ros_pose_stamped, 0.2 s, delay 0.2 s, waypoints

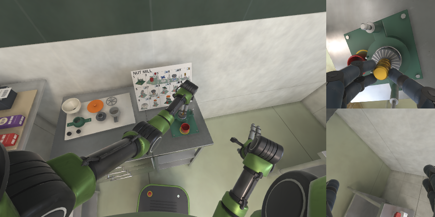R 387 -392 246, 69 -38 -62, 55 -30 78, 126, tips 0 -75 146, 12 74 147, -12 74 147. L 613 -96 124, -23 4 -97, 96 -14 -24, 17, tips 0 20 145, 12 -16 146, -12 -12 145. Base. Camera 104 3 918, 54 4 -84, 7 -100 0
right_pose: {position: {x: 0.3875, y: -0.3922, z: 0.2463}, orientation: {x: 0.775, y: 0.459, z: 0.221, w: 0.374}}
right_gripper: {position: 0.1261}
right_thumb: {thumb_x: 0.0000, thumb_y: -0.0749, thumb_z: 0.1456}
right_index: {index_x: 0.0115, index_y: 0.0737, index_z: 0.1467}
right_middle: {middle_x: -0.0115, middle_y: 0.0737, middle_z: 0.1467}
left_pose: {position: {x: 0.6126, y: -0.0964, z: 0.1239}, orientation: {x: -0.750, y: -0.650, z: 0.075, w: 0.094}}
left_gripper: {position: 0.0167}
left_thumb: {thumb_x: 0.0000, thumb_y: 0.0199, thumb_z: 0.1452}
left_index: {index_x: 0.0115, index_y: -0.0157, index_z: 0.1463}
left_middle: {middle_x: -0.0115, middle_y: -0.0121, middle_z: 0.1451}
base: {forward: 0.0000, left: 0.0000, turn_left: 0.000}

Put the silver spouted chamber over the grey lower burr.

right_pose: {position: {x: 0.3880, y: -0.3916, z: 0.2464}, orientation: {x: 0.775, y: 0.459, z: 0.221, w: 0.374}}
right_thumb: {thumb_x: 0.0000, thumb_y: -0.0748, thumb_z: 0.1456}
right_index: {index_x: 0.0115, index_y: 0.0736, index_z: 0.1468}
right_middle: {middle_x: -0.0115, middle_y: 0.0736, middle_z: 0.1468}
left_pose: {position: {x: 0.6120, y: -0.0946, z: 0.1232}, orientation: {x: -0.401, y: -0.908, z: 0.109, w: 0.049}}
left_gripper: {position: 0.0233}
left_thumb: {thumb_x: 0.0000, thumb_y: 0.0230, thumb_z: 0.1444}
left_index: {index_x: 0.0115, index_y: -0.0196, index_z: 0.1463}
left_middle: {middle_x: -0.0115, middle_y: -0.0161, middle_z: 0.1451}
base: {forward: 0.0001, left: -0.0001, turn_left: 0.000}
